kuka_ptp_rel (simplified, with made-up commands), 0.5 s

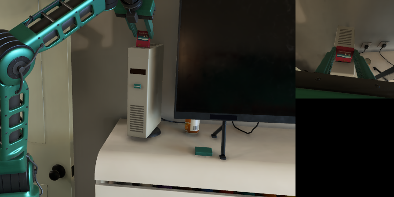R joints -56 -30 -53 81 -1 70 153, 713 -203 405, 71 36 -61, 42 -91 -5, 49. Camera -205 -1046 478, 73 64 -25, 67 -74 3

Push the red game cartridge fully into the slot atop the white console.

PTP_REL {A1 2.50, A2 -2.70, A3 2.39, A4 4.91, A5 -0.81, A6 -6.02, A7 -1.17}
GRIP(39.5)
